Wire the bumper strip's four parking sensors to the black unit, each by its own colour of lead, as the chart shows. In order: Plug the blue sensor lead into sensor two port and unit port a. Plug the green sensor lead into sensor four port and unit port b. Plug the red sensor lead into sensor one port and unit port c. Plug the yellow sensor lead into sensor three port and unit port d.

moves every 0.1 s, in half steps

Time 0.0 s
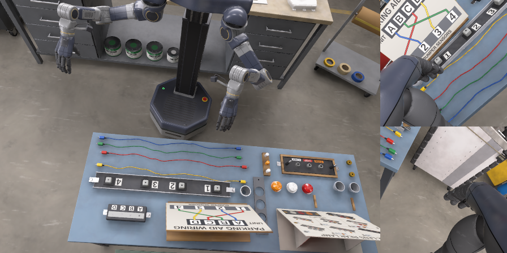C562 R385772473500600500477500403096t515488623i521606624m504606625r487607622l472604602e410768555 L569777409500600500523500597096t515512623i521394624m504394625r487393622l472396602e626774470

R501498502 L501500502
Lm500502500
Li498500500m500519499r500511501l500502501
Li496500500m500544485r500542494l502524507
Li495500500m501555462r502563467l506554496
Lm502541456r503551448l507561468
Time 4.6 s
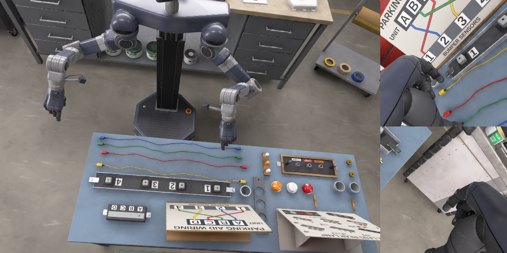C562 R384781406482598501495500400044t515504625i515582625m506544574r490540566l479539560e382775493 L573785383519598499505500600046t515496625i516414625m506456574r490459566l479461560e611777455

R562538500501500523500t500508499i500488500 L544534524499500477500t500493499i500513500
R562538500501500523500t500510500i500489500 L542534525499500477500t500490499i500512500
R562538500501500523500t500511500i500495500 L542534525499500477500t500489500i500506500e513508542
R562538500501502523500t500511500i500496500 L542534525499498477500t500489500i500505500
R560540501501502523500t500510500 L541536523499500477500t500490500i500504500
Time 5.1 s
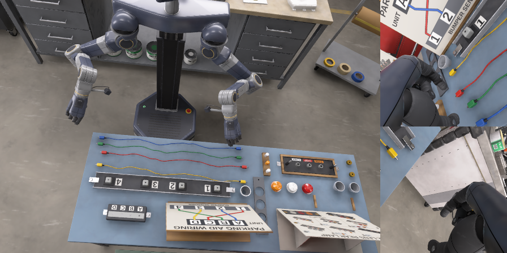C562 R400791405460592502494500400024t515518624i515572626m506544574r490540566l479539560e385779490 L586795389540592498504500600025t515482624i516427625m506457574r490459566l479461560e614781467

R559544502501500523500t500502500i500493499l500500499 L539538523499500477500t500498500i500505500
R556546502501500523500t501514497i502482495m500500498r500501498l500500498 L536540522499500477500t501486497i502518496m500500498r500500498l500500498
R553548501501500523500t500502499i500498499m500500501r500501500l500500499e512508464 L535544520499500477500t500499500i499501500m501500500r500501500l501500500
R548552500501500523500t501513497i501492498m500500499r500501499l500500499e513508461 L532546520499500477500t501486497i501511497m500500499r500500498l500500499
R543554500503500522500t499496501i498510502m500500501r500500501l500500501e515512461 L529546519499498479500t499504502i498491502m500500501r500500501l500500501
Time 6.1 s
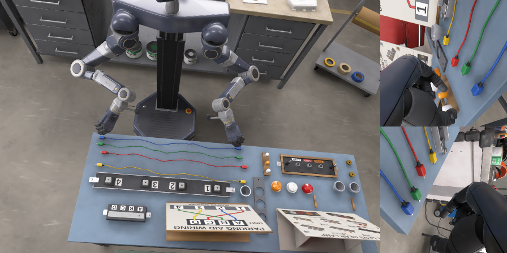C562 R420815405430571504494499400018t515524624i515570626m506543574r490540566l478539559e393786474 L602815397570572497504500600017t515476624i515431626m506457574r490460566l478461560e614787486

R507510503501500504500 L503510505
L502502503499500498500
hold
hold
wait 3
R498500504 L499496503
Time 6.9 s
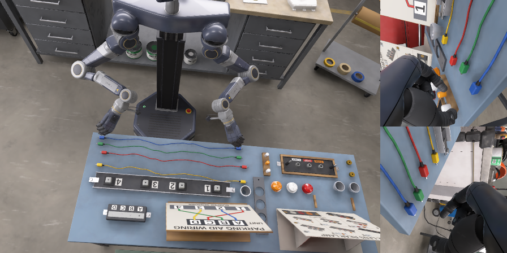C562 R421816405429570504494499400018t515524624i515570626m506543574r490540566l478539559e394787473 L602816397571571497504500600018t515476624i515430626m506457574r490460566l478461560e614788487

hold
hold
hold
L510488501t500497499i500504499
L522474500t501487497i502513497m500500498r500500498l500500498
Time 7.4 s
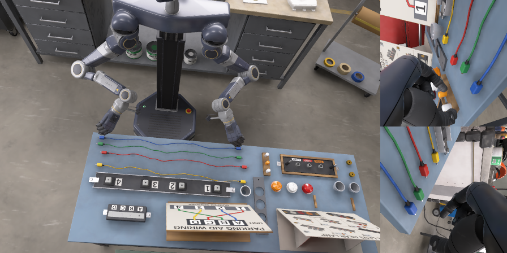C562 R421816405429570504494499400018t515524624i515570626m506543574r490540566l478539559e394787473 L603815397571571497504500600017t515475624i515431625m506457574r490460566l478461560e615787487

L527452501t501496499i501505499m500499500r499500500l501500500
L524438501t501487497i501512496m500500498r500500498l501500498
L511440498t500503501i499498501m500500501r500500501l500500501
L494456499t501493499i501507499m500500499r500500498l500500499
L486502500t499508503i499491503m500500502r500500501l500500501e501498487
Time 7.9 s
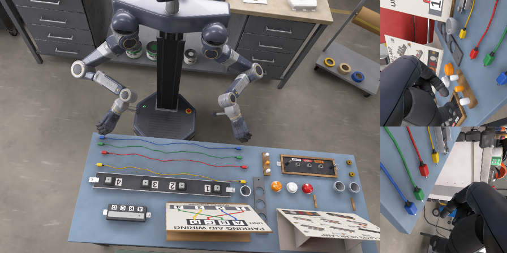C562 R421816405429570504494499400018t515524624i515570626m506543574r490540566l478539559e394787473 L607802397571571497504500600003t516466623i516441624m506456573r490460565l479461559e618782485

L484544501
L488552503
L491538504t500503500
L495518503
hold
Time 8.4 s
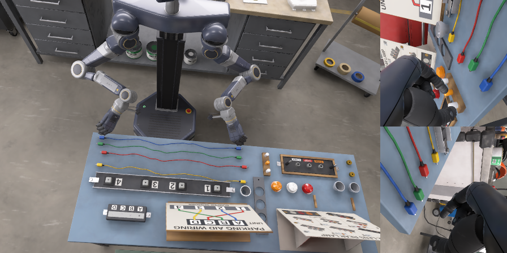C562 R421816405429570504494499400018t515524624i515570626m506543574r490540566l478539559e394787473 L604811397571571497504500600012t515472624i515434626m506456575r490460566l479461559e616786486

hold
hold
R488488503t500503500i500496499 L491514501500496500500
R476472504t502515497i502484496m500500498r500500498l501500499 L483530499500492500500
R472450501t500504499i500496499m500500501r500499500l501500500 L476540499500488500500
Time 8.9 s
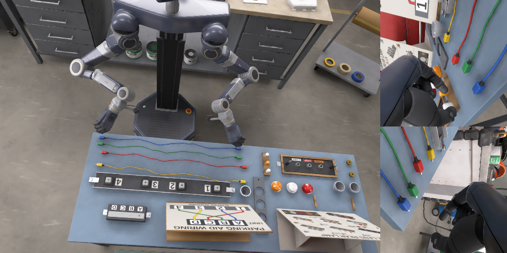C562 R417812406429570504494500400005t516531623i516561623m506543573r490540565l479539559e392785474 L602816396571571500500500600013t515473624i515434626m506456575r490460566l479461559e614788485

R477434501t502516496i502485496m500500498r500500498l500501498e482472495 L476544499500486500500
R496438501500498500500t499494502i498506502m500500501r500500501l500500501e490474480 L481540500500490500500
R513460498t500505499i500495499m500500499r500501499l500500499 L488534500500494500500
R523508499t499491503i498510503m500500502r500500501l500500501 L494530502
R526548500m500500501r500500501 L497524502
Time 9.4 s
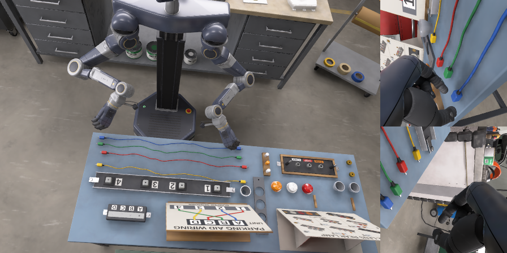C562 R419805405429571503495500400005t515532624i516562625m506543574r490540565l478539559e391782471 L598826396570571505493500600013t515473624i515434626m506456575r490460566l479461559e609793481

R522554500500498500500 L499514503
R514538500500498500500t500497500
R506518501
R501506502
hold
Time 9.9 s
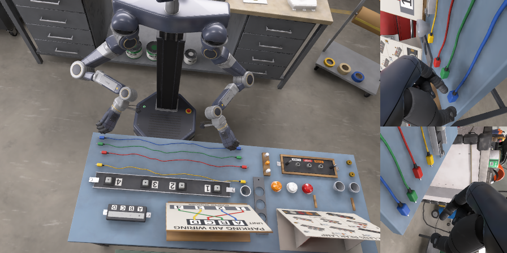C562 R421812405429570503496500400012t515527624i515566626m506544574r490540566l478539559e394785471 L598827396570571505493500600013t515473624i515434626m506456575r490460566l479461559e609794482

hold
hold
R501498504 L501498504 B501500500
R500498512 L499498510 B504501500
R499500517 L498500516e504496507 B507501500
R498500518 L498500518 B510501500
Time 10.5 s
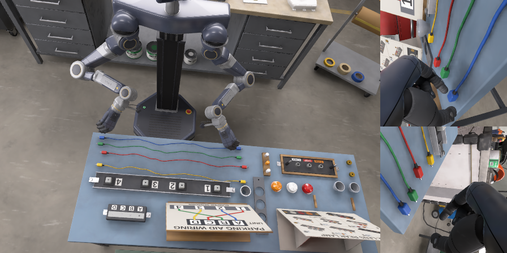C562 R422812405429570503496500400012t515527624i515566626m506544574r490540566l478539559e393786471 L598827397570571505493500600013t515473624i515434626m506456575r490460566l479461559e609793481

R495500522 L498500523 B512502500
R496500527 L497498528 B513502500
R498498530e491494515 L496498531 B513502500
R497498533 L496498531 B514502500
R495498532 L496500531 B514503500
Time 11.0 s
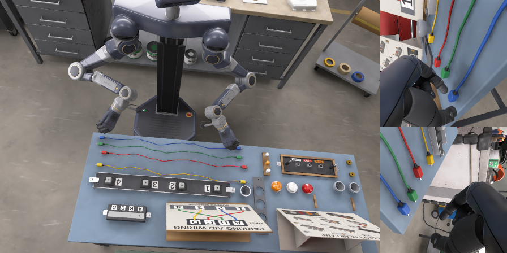C562 R422812405429570503496500400012t515527624i515566626m506544574r490540566l478539559e392785469 L598827397570571504493500600013t515473624i515434626m506456575r490460566l479461559e611793480

R496500527 L497500528 B514502500
R496500524 L499500524 B513502500
R498498523 L497498521 B511502500
R498498518 L498498518 B508502500
R500498514 L500498514 B505501500
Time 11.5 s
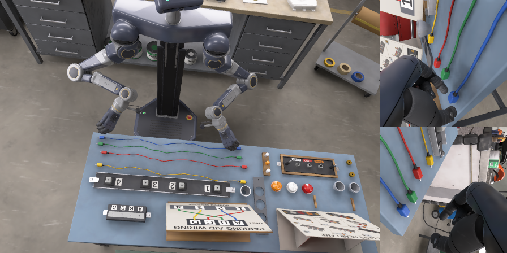C562 R422812404429570503496500400012t515527624i515566626m506544574r490540566l478539559e391784467 L598827396570571505493500600013t515473624i515434626m506456575r490460566l479461559e613792479

R499500510
L498500504
hold
hold
hold
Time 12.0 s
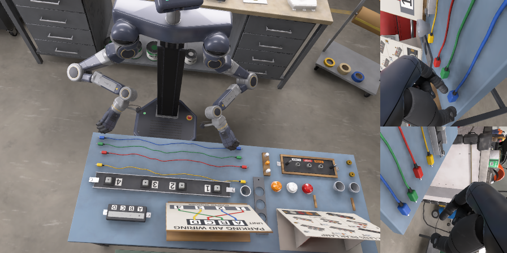C562 R422812405429570503496500400012t515527624i515566626m506544574r490540566l478539559e391784467 L598827396570571505493500600013t515473624i515434626m506456575r490460566l479461559e613791479

R501518494 L511500495500506500500
R502538489 L521502491500512500500
R503552486500498500500 L524508489500514500500
R502558484 L521514489500512500500
R501554487 L513520494500508500500
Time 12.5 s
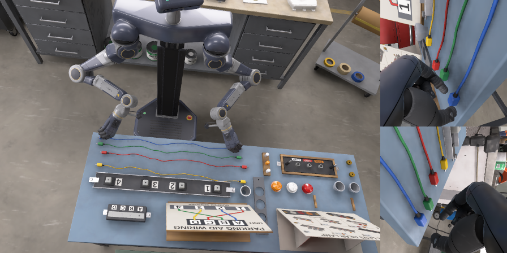C562 R422824401429570503496500400012t515527624i515566626m506544574r490540566l478539559e393786467 L603830393571571498503500600013t515473624i515434626m506456575r490460566l479461559e616787481

R502546489499498498500 L504522499
R501538494 L501514502
R500530500
R499516503
hold
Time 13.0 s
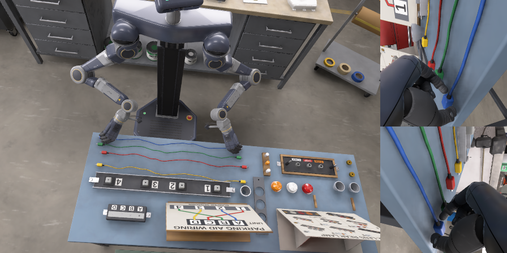C562 R422832400429571502497500400012t515527624i515566626m506544574r490540566l478539559e394788468 L603832393571571497504500600013t515473624i515434626m506456575r490460566l479461559e616787482

R501500502
hold
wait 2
Rt500505500i501494500 Lt500495500i500505500
hold
Rt500505500i501493500 Lt500495500i500506500
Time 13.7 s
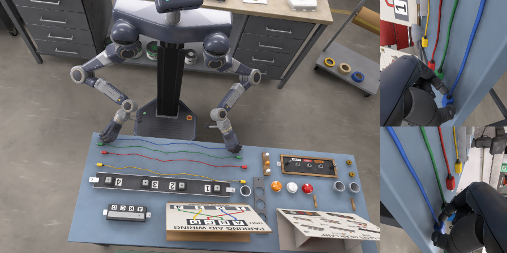C562 R422832400429571502497500400006t515531624i516562626m506543574r490540566l478539559e394788468 L603832393571571497504500600007t515469624i515436626m506456575r490460566l479461559e616787482

Rt500504500i501493499 Lt500496500i501507500
Rt500504500i501493499 Lt500496500i501507499
Rt500502500i500496499 Lt500496500i501509499
Rt501507497i501492497m500500498r500500498l501500499 Lt500498499i501507498
R498500501t501511496i502488496m500500497r500500497l501500497 Lt501493497i502511496m500500498r500500499l500500499
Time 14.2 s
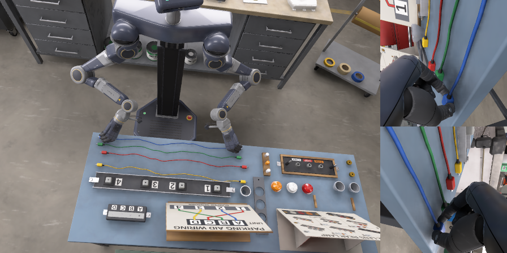C562 R422832400429571502497500400003t515532624i516558626m506544573r490540565l479539559e394788468 L603832393571571497504500600004t515467625i515440626m506456575r490460566l479461559e616787482

Rt501506498i501493498m500500497 Lt502487495i503516494m500500497r500500497l501500497
Ri501494498m500500497r500500497 Lt502485495i503516494m500500497
R500488500501500497500m500500497r500500497l500500498 L499490503499500503500m500500497r500500497l501499497
R501466497497502492500m500500497l500500498 L498470501498498511500m500500497r500500497l501500498
R506444487494506483500m500500497r500500497l500501498 L493448493494494520500t501488497i501513496m500500497l500500498
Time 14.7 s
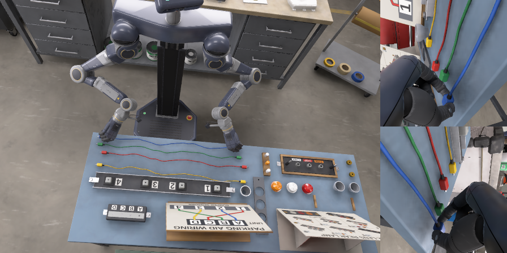C562 R423828399433574502496499400004t515532624i516558625m506544569r490540561l479540555e393788469 L603828393567574497503501600003t515466624i516442626m506456570r490460561l479461555e617786483

R515434471492508474500e505504490 L481438486493492526500t501492498i501508498m500500497r500500497l500500498
R524434456491508468500m500500497r500501498l500501498e516510473 L469440478494492530500t501493498i501507498m500500497l500500498
R528440444488510467500e521514460 L459450470491490534500m500500497r500499498l500499498
R532448436488510467500e526514452 L454454466491490534500t501493498m500500497
R533454433488510467500r500501499e527508449 L454456466491490534500
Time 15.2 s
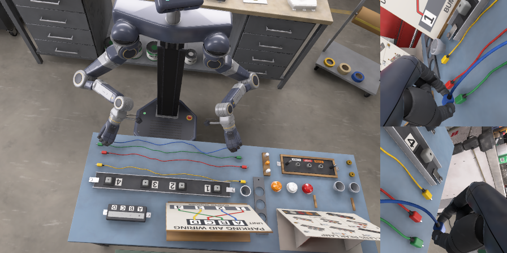C562 R431812384458591499485492401004t515532624i516558625m506544565r490541558l478541553e398790460 L592814385542591496492508599003t515467624i516441626m507456565r491459558l479460553e614790475

R532462432487510465500e525502450 L452460467491490534500r499498499l500499500
R533472430487510465500e524500453 L452466467491490534500
R535480429488510467500t501507498e526502456 L450474463489490534500
R536490427487510465500t501509498i501492498m500501499r499501499e527502461 L449482462489490534500
R537496425487510465500t501510497i501491497m500501498l500501499 L446488461491490534500
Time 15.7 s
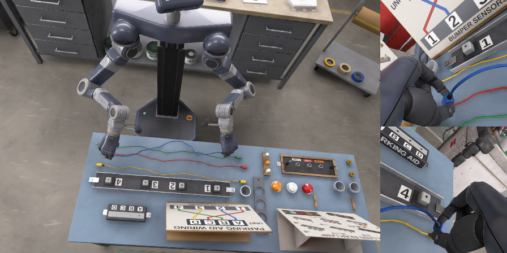C562 R442807364488599492472489405004t515533624i516558626m506545565r490542557l478541553e405791448 L577808375511599491480511597003t515467624i516441626m507456565r490458558l478459553e609794463

R537498425487510465500t501511496i502489496 L444494462491490534500
R537498425487510465500t501512496i502487495r500501499l500501499 L444498462490490535500e475514473
R537500425487510465500t501514496i502486495m500500499r500501499 L443500461490490535500
R539500424487510465500i502487495 L445498460491490534500
R539500424487510465500e527494468 L443500461491490534500
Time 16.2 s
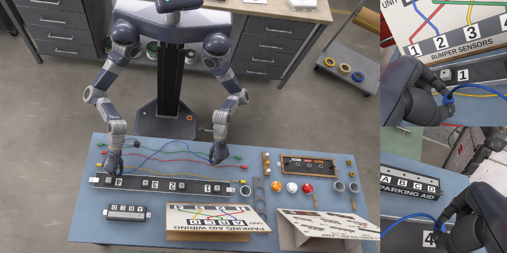C562 R452807344516597482461490408003t515533624i516558625m507545563r490543556l478542551e413791438 L562807364482597484468510594003t515467624i516441626m507456565r490458558l478459553e602798455

R536500424488512467500e527490468 L443502461489490534500
R536500424488512467500e532492469 L442502462489490534500
R537506425487510465500e535496473 L443506463490490535500t501491498i501508498
R538512427485510467500e536498474 L444514462490490535500t501490497i501510497m500499499r500500499l500500499
R535520429486510468500e539498475 L447524463490492533500t502488496i502511496
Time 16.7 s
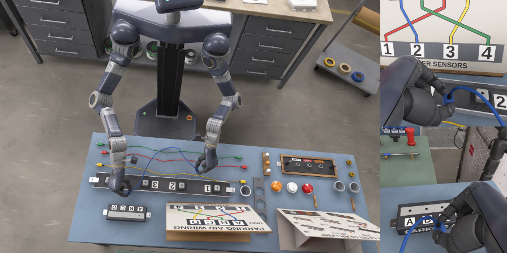C562 R465809320546583468449495414003t515533624i516558625m507545563r490543556l478542551e422789430 L543809351452583472456505590003t515466624i516441626m507455564r490458557l478459552e592803452

R533532433488510470500e540498477 L449532466492492532500t502487496i502513495m500499499r500499498
R527536446490510473500 L459532474491492527500t502486496i502514495m500500499
R521532462491508479500 L469528482494494520500t502486495i502515495l500499499
R510522479494504487500 L482518490496496512500
R503512493 Lt502490497i502510497
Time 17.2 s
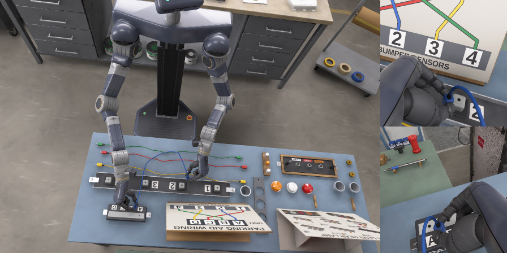C562 R472816309559571460444501417003t515533624i516558625m507545563r490543556l478542551e430789425 L534816345438571466451500587003t515466624i516441626m507455563r490457556l478458551e585808453

Rt502512496i502489496r500500499 L498500501t501494499i501507498
R499498503t502507498i501494498 Lm500500501r500501501l501501501
Rt502506499i501495499r500499500 Lt501493498
Rm500500501r500500501l501499501 Lr500501502
Rt501506498
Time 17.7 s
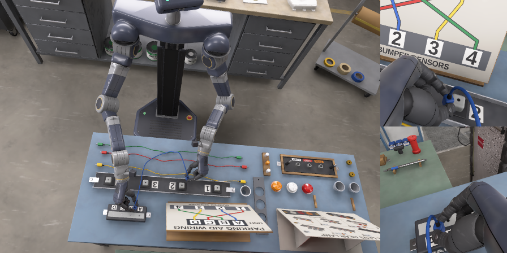C562 R471816308558571460443500418004t515533624i516559626m507545563r490543557l478541552e430789425 L534816345439571465451500587004t515467624i516441626m507455564r490458557l478459552e585808453

Rm500499502r500500501
hold
R505498497 L496498498
R510500489 L490500488
R515502479 L482502480
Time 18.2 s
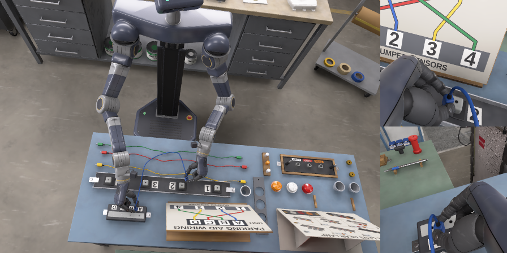C562 R473816307558571460444500417003t515533624i516559626m507544565r490542557l478541552e432788424 L532816343439571465451500587004t515467624i516441626m507455564r490458558l478459552e585807452

R519502474 L477502476
R516502477 L480504480
R511502483 L486504485
R506504491 L490506492
R503504498 L495506496500500500500
